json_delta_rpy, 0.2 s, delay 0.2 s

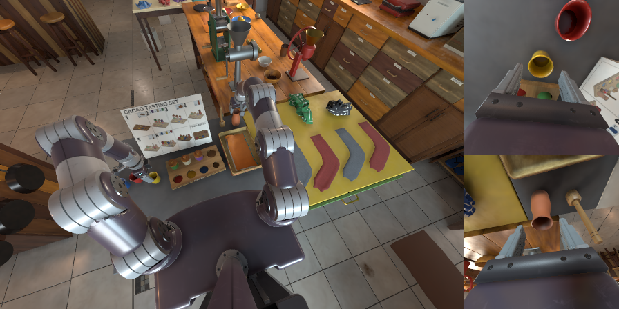R 677 -260 143, 34 0 -94, 1 100 0, 69. L 429 303 87, 1 0 -100, 100 8 1, 73. Base. Camera 7 -19 845, 47 -15 -87, -30 -96 0

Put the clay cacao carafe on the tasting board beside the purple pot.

{"right": {"position": {"x": 5.5, "y": -0.7, "z": -15.4}, "rotation": {"roll": 0.1, "pitch": 0.6, "yaw": -0.2}, "grip": 0.66}}
